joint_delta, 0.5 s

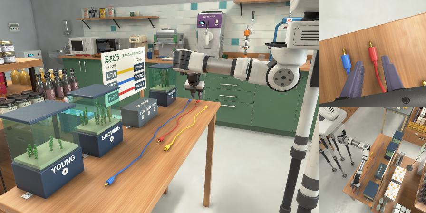R joints -6 96 105 91 -102 -45 11, 668 -451 43, -2 -50 -86, -100 3 0, 31. Torso joints 617. Base. Camera 287 915 459, 40 -86 -32, -91 -42 -1

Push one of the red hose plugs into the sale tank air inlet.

R542484528467524528469500 B500500500
